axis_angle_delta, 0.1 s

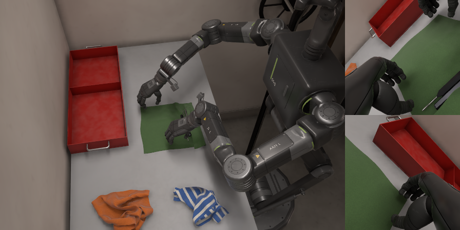R 534 -237 48, 0 0 -100, 99 17 0, 44, tips 15 18 124, 21 76 125, 4 76 126, -12 77 121, -28 79 110. L 442 -34 50, -1 0 -100, -98 21 1, 44, tips 15 -17 124, 21 -76 125, 4 -76 126, -13 -77 122, -28 -78 109. Base. Camera 622 759 1234, -12 -61 -79, -98 18 0

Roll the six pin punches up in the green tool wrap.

right position: 0.6 0.0 -0.5; rotation: -0.13 -0.99 -0.08 0.4; gripper: 4.4; thumb: 0.0 0.0 0.0; index: 0.0 0.0 0.0; middle: 0.0 0.0 0.0; ring: 0.0 0.0 0.0; little: 0.0 0.0 0.0
left position: 4.8 0.3 -0.5; rotation: -0.04 -0.98 -0.20 0.9; gripper: 4.4; thumb: 0.0 0.0 0.0; index: 0.0 0.0 0.0; middle: 0.0 0.0 0.0; ring: 0.0 0.0 0.0; little: 0.0 0.0 0.0
base: 0.0 0.0 0.0
